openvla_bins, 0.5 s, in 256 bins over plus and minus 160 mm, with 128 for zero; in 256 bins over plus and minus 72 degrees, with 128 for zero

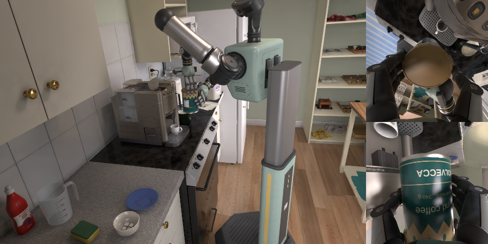R 50 -127 1568, -65 67 -36, 66 26 -71, 92, tips 0 -56 145, 23 53 147, 0 54 147, -23 52 147. L 38 -203 1531, 8 92 39, -24 -36 90, 101, tips 0 61 146, 23 -52 147, 0 -58 147, -23 -54 147. Base. Camera 790, -9 -91 -41

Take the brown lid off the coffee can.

128 128 128 128 128 128 156 128 128 128 128 128 128 128 128 128 128 128 128 126 106 118 128 128 128 174 128 128 128 128 128 128 128 128 128 128 128 128 128 128 128
